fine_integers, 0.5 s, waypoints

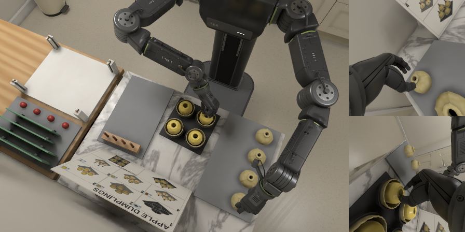R 455 56 76, 42 -4 -91, 8 100 0, 10, tips 14 24 104, 12 55 106, 6 38 53, -9 36 47, -18 35 42. L 711 307 85, 0 0 -100, -94 34 0, 33, tips 12 -16 105, 20 -62 105, 5 -62 105, -8 -34 56, -18 -33 51. Base. Camera 839 145 1017, -31 -20 -93, -44 90 -5
45478,5636,7559,1006,27060,-289,972,1394,2421,10403,1233,5524,10611,557,3781,5271,-871,3586,4698,-1842,3528,4237,71102,30660,8462,18076,-25670,-26,3331,1247,-1621,10470,1985,-6222,10505,505,-6202,10509,-817,-3428,5557,-1803,-3268,5056,0,0,0

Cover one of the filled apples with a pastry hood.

48580,1645,12004,3561,27490,-226,884,1358,2461,10416,1171,5570,10626,558,3716,5840,-870,3386,5060,-1794,3365,4606,71129,30668,8437,18078,-25672,-42,3308,1236,-1654,10423,2008,-6204,10494,553,-6204,10525,-827,-3407,5518,-1802,-3328,4962,59,68,3
